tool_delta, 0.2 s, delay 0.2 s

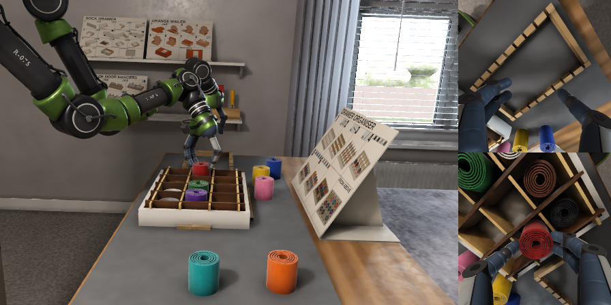R -68 321 1150, 0 100 0, -82 0 57, 48, tips 0 -32 145, 12 33 147, -12 33 147. L -54 279 1439, 0 100 0, 73 0 68, 72, tips 0 45 146, 12 -44 147, -12 -44 147. Base. Camera 415, 1 24 97, 100 -4 0

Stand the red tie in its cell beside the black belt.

R499500511500500500485t500517496i500485497m500485497 L500500500500500500501t500500500i500500500m500500500 B500500500
